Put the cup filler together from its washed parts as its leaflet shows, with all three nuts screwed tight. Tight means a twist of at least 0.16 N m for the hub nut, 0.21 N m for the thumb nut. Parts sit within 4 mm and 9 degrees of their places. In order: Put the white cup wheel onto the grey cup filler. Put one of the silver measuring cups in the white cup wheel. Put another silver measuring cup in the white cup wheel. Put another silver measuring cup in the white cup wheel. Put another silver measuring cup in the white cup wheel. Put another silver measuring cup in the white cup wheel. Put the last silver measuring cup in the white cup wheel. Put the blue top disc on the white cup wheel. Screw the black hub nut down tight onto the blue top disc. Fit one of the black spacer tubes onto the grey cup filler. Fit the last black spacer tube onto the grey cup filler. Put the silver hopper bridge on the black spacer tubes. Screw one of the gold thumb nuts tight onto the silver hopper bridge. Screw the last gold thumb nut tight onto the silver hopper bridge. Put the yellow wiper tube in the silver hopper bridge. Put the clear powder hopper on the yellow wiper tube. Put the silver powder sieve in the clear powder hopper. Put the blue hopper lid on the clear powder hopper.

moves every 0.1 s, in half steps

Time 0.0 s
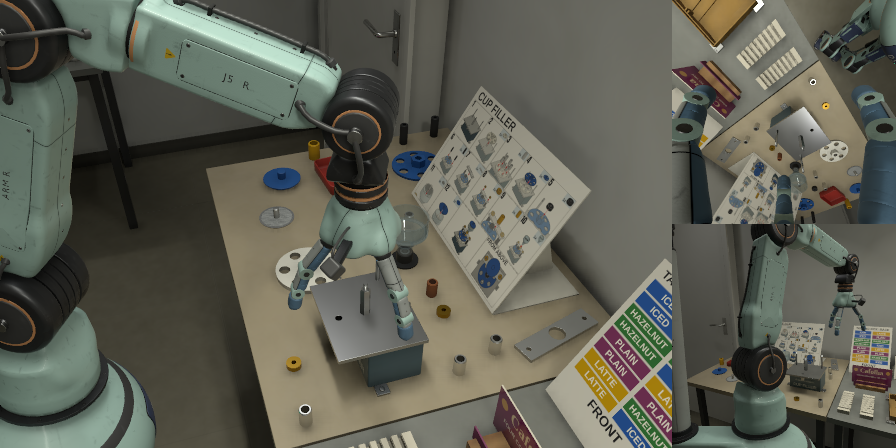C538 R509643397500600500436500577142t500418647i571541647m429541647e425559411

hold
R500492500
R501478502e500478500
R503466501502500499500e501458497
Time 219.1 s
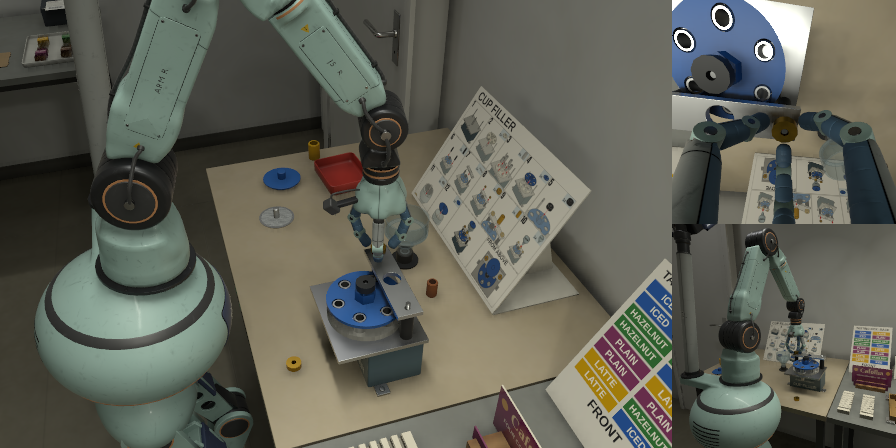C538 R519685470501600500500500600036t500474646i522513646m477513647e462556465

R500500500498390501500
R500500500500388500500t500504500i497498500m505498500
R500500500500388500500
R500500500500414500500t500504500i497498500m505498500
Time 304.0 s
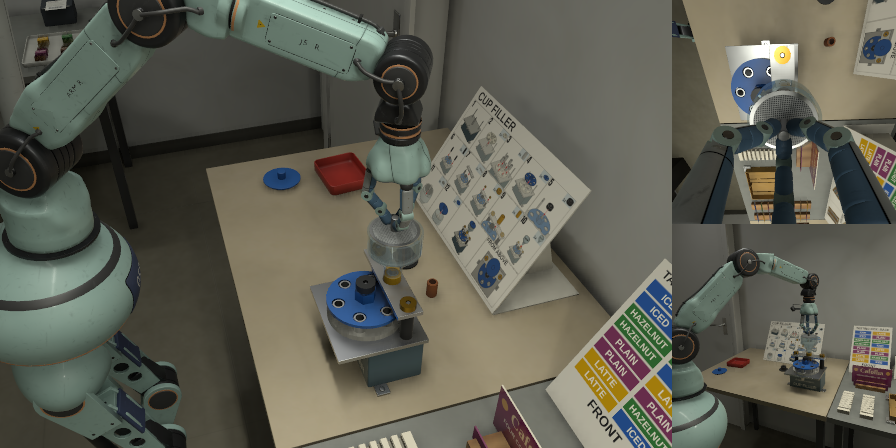C538 R524657453500600501597500474008t500488646i510506646m489506646e441575470

hold
hold
hold
R497510499
R497520499
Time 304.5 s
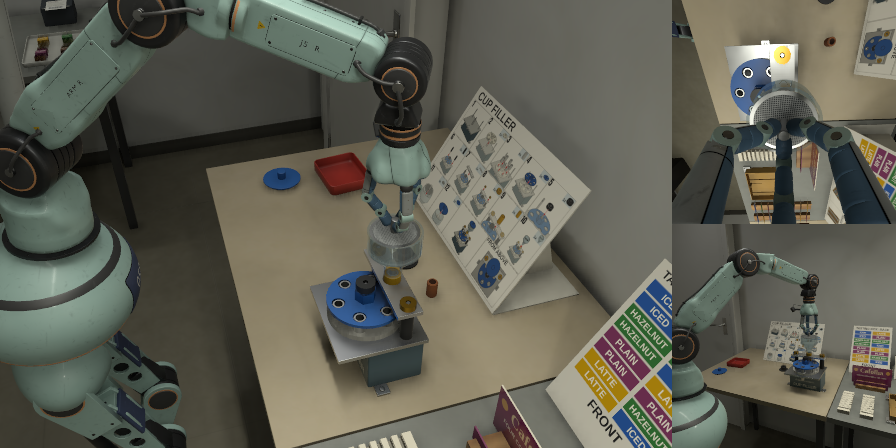C538 R524658453500600501597500474008t500488646i510506646m489506646e441575470

R499528498
R500532500
R500528500
R500516500
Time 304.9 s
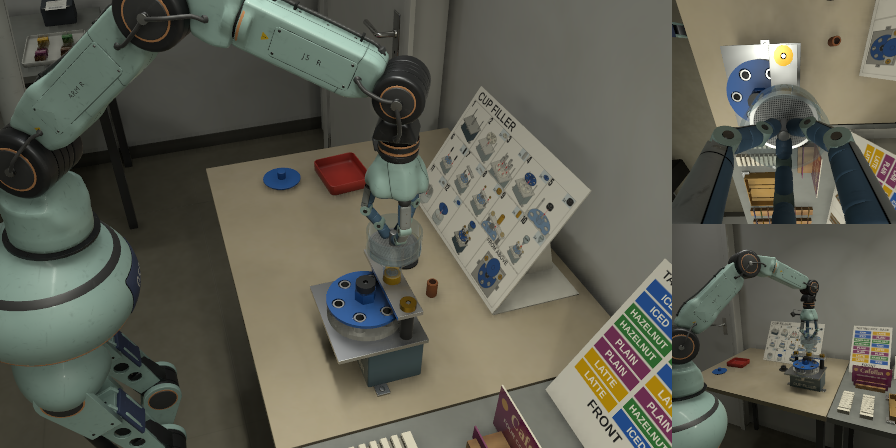C538 R524664453500600501597501474008t500488646i510506646m489506646e442577470

R500506500
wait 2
Rt500507496i492495495m509495495
Rt500499500i499500500m501500500
Rt500498500i502501500m498501500
Rt500496500i503502500m497502500
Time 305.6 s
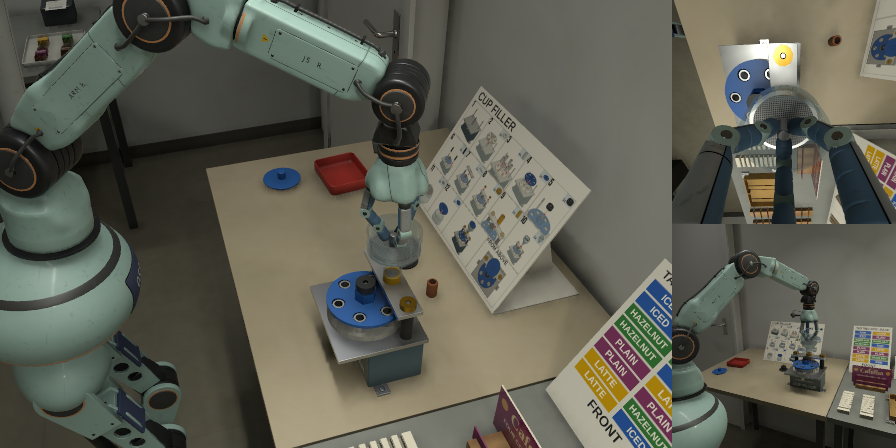C538 R524665453500600501597500474011t500486646i511507647m488507647e442577470

Ri503502500m497502500
Rt500497500
Rt500499500
Rt500499500i502501500
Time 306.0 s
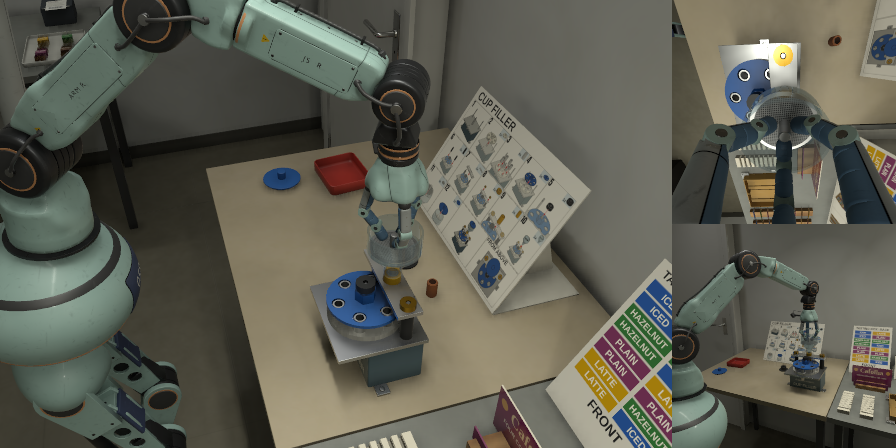C538 R524665453500600501597501474019t500483646i515509647m485509647e442577470

hold
hold
R500482500
R498462501500498500500
R494442512500494500500t500499500
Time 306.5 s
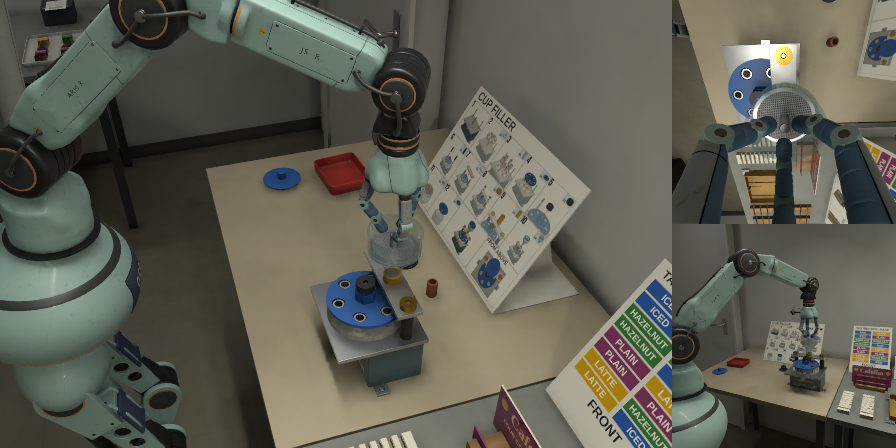C538 R524660453500600501597500475020t500482646i516509647m485509647e441576470

R488436528500488500500m499500500
R475462559500484500500
R463498584500482500500t500494500i505503500m494503500
R458522594500480500500t500493500i506503500m494504500
